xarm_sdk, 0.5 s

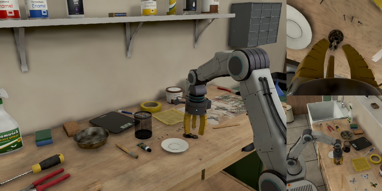R 484 -117 31, 5 -1 -100, 70 -71 5, 43. Camera -130 576 505, 78 -54 -32, -58 -81 -3
arm.set_servo_cartesian([484.2, -117.4, 30.9, 177.4, -1.5, 44.6])
arm.set_gripper_position(363)

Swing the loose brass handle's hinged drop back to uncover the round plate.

arm.set_servo_cartesian([485.4, -116.9, 6.0, 179.9, 0.1, 44.7])
arm.set_gripper_position(354)
